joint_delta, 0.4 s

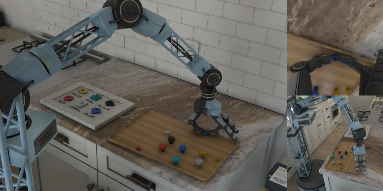R joints 30 65 -22 73 25 45 32, 658 -567 931, -1 -5 -100, 0 -100 5, 20, tips 0 -23 158, 30 125 157, 0 21 160, -30 124 157. Torso joints 680. Camera -863 -718 1913, 85 25 -47, 29 -96 2

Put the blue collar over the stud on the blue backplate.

R500501500500500499500493t500505500i500499500m500495500r500500500
